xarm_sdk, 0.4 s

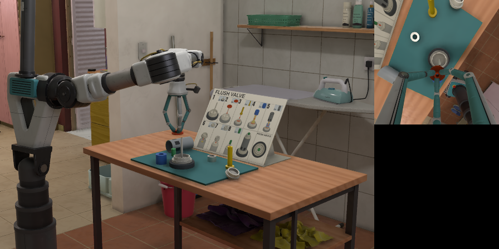R 416 -412 158, 1 1 -100, -96 27 -1, 13, tips 0 -10 199, 12 8 199, -12 8 199. Base. Camera -1396 -1639 671, 82 53 -22, 55 -84 0
arm.set_servo_cartesian([415.8, -412.3, 157.7, -179.5, 0.4, -105.6])
arm.set_gripper_position(61)
arm.move_thumb(0.0, -10.3, 198.5)
arm.move_index(11.6, 7.8, 198.9)
arm.move_middle(-11.5, 7.5, 199.0)
base.move(0.0, 0.0, 0.0)

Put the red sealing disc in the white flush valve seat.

arm.set_servo_cartesian([414.2, -436.8, 149.3, -179.5, -0.2, -102.7])
arm.set_gripper_position(0)
arm.move_thumb(0.0, -0.8, 195.0)
arm.move_index(-3.2, 1.1, 193.8)
arm.move_middle(3.2, 0.0, 193.7)
base.move(0.0, 0.2, 0.0)
